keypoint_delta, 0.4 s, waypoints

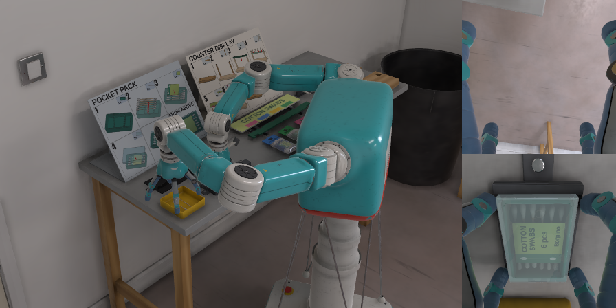R -39 1175 1672, 0 100 1, 5 1 -100, 94, tips 0 -54 123, 53 0 123, 0 54 123, -54 0 123. L -162 1041 1403, -1 100 1, 98 1 22, 126, tips 0 72 123, 72 0 123, 0 -73 123, -73 0 123. Base. Camera 2000, 0 54 84, 100 0 0

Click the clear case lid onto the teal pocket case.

R501475501498499532502499468t500484500i519500500m500519500r481500500 L499500500502499501502501499t500501500i500500500m500500500r500500500 B499500500
